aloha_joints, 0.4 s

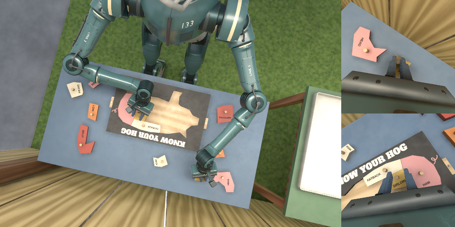R joints 67 27 -94 112 -148 93 104, 458 -85 68, 54 -16 -83, -28 -96 0, 31. L joints 70 33 -81 63 -134 60 61, 681 294 66, 53 20 -83, 36 -93 0, 11. Torso joints 462. Base. Camera 500 84 1245, -8 -1 -100, -23 97 1
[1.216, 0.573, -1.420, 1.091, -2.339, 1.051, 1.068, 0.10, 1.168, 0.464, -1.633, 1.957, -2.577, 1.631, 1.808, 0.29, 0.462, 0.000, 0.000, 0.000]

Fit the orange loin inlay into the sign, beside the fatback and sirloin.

[1.240, 0.767, -1.457, 1.458, -2.272, 1.035, 0.951, 0.05, 1.240, 0.709, -1.631, 2.090, -2.510, 1.406, 1.517, 0.29, 0.462, 0.000, 0.000, 0.000]
